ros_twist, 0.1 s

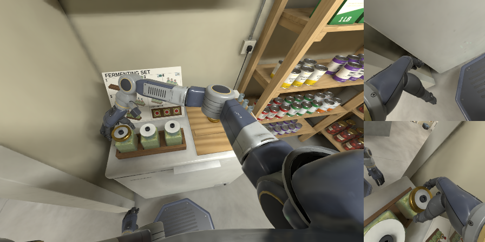R 477 165 1005, 1 1 -100, -26 96 1, 90, tips 15 -6 124, 24 99 126, 6 99 125, -10 40 66, -21 39 60. L 171 237 521, 0 0 -100, -100 1 0, 96, tips 15 12 123, 21 -106 124, 4 -106 125, -13 -107 122, -28 -104 102. Base. Head -14 52. Camera 106 -19 1483, 60 -15 -79, -25 -97 0

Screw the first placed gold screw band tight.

right_twist: {linear: {x: -0.006, y: -0.003, z: -0.002}, angular: {x: 0.05, y: 0.09, z: 1.28}}
right_gripper: {position: 0.090}
right_thumb: {thumb_x: 0.000, thumb_y: 0.000, thumb_z: 0.000}
right_index: {index_x: 0.000, index_y: 0.000, index_z: 0.000}
right_middle: {middle_x: 0.000, middle_y: 0.000, middle_z: 0.000}
right_ring: {ring_x: 0.000, ring_y: 0.000, ring_z: 0.000}
right_little: {little_x: 0.000, little_y: 0.000, little_z: 0.000}
left_twist: {linear: {x: 0.000, y: 0.000, z: 0.000}, angular: {x: 0.00, y: 0.00, z: 0.00}}
left_gripper: {position: 0.096}
left_thumb: {thumb_x: 0.000, thumb_y: 0.000, thumb_z: 0.000}
left_index: {index_x: 0.000, index_y: 0.000, index_z: 0.000}
left_middle: {middle_x: 0.000, middle_y: 0.000, middle_z: 0.000}
left_ring: {ring_x: 0.000, ring_y: 0.000, ring_z: 0.000}
left_little: {little_x: 0.000, little_y: 0.000, little_z: 0.000}
cmd_vel: {linear: {x: 0.000, y: 0.000}, angular: {z: 0.00}}
head: {pan: 0.00, tilt: 0.00}
